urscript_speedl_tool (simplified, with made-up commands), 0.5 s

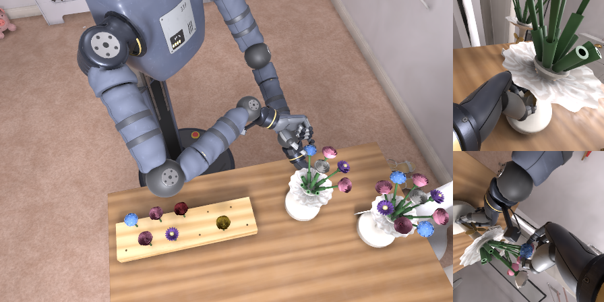R 236 837 492, 60 31 -74, 67 30 68, 21, tips 13 22 124, 14 70 125, 6 45 63, -10 43 56, -22 41 51. L 261 1053 417, -20 64 -74, -97 0 26, 10, tips 14 -28 124, 16 -60 125, 7 -46 62, -10 -43 56, -22 -42 51. Base. Camera 1095, -1 86 50, 100 1 0

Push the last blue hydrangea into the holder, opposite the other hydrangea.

right: speedl(in_tool([-0.050, -0.047, -0.066, 0.17, 0.07, 0.13]), a=5)
right: rq_move(153)
right: set_thumb([0.003, -0.022, 0.000])
right: set_index([0.001, 0.026, 0.000])
right: set_middle([0.000, 0.000, 0.017])
right: set_ring([0.000, -0.005, 0.014])
right: set_little([-0.001, -0.002, 0.008])
left: speedl(in_tool([0.000, 0.000, 0.000, 0.00, 0.00, 0.00]), a=5)
left: rq_move(255)
left: set_thumb([0.000, 0.000, 0.000])
left: set_index([0.000, 0.000, 0.000])
left: set_middle([0.000, 0.000, 0.000])
left: set_ring([0.000, 0.000, 0.000])
left: set_little([0.000, 0.000, 0.000])
set_base([0.000, 0.000, 0.000])
